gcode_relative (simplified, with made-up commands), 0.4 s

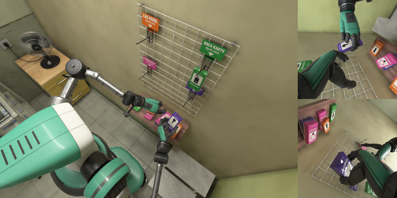R 457 -225 274, 98 -13 -12, 13 99 0, 59, tips 16 11 124, 24 85 126, 6 85 125, -10 42 56, -22 41 51. L 475 -97 326, 71 2 -70, -4 100 -1, 77, tips 15 -1 124, 23 -93 125, 6 -93 125, -10 -40 66, -21 -39 59. Base. Camera 101 -342 1131, 40 34 -85, 66 -75 1

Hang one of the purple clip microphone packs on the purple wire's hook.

T1 G91 G1 X18.4 Y-2.7 Z28.7 A-0.4 B-7.4 C6.8 S43.9
T2 G91 G1 X-2.5 Y40.7 Z-53.2 A-0.3 B4.6 C0.3 S76.9
